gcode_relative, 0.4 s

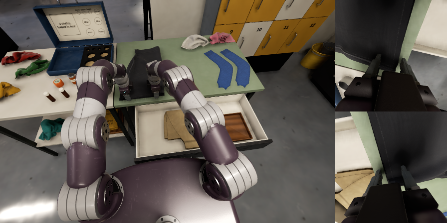R 616 -22 151, 14 0 -99, 99 0 14, 55. L 616 147 158, 15 0 -99, -99 0 -15, 56. Base. Head -8 58. Camera 13 -9 885, 52 -8 -85, -14 -99 0

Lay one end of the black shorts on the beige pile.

T1 G91 G1 X2.6 Y0.0 Z-11.6
T2 G91 G1 X2.1 Y-0.6 Z-11.4
